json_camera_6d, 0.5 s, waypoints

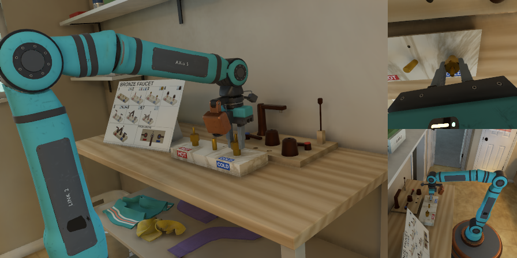R 133 48 1054, 11 97 23, 75 7 -66, 29. Base. Camera 382, -11 -97 -23
{"arm": {"position": [0.133, 0.048, 1.054], "rotation": [0.657, -0.248, 0.712, 0.746, 0.075, -0.662], "gripper": 0.029}, "base": [0.000, 0.000, 0.000]}

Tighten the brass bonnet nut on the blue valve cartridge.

{"arm": {"position": [0.133, 0.048, 1.055], "rotation": [0.668, -0.246, 0.702, 0.736, 0.079, -0.672], "gripper": 0.044}, "base": [0.000, 0.000, 0.000]}
